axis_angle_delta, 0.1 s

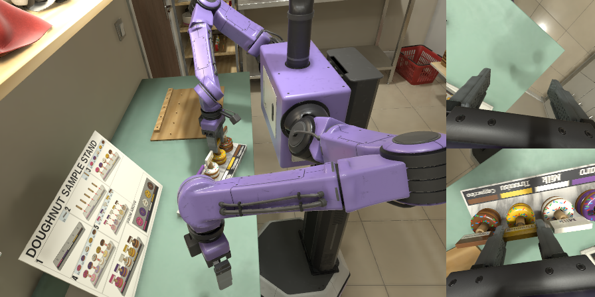R 308 -36 107, 0 0 -100, 42 91 0, 49. L 334 440 171, 0 0 -100, -34 94 0, 94. Base. Camera 283 779 780, 0 -76 -65, -99 8 -10

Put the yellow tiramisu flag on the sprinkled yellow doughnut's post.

right position: 0.0 0.0 -0.1; rotation: -0.07 0.99 -0.14 0.1; gripper: 5.9
left position: 0.0 0.0 0.0
base: 0.0 0.0 0.0
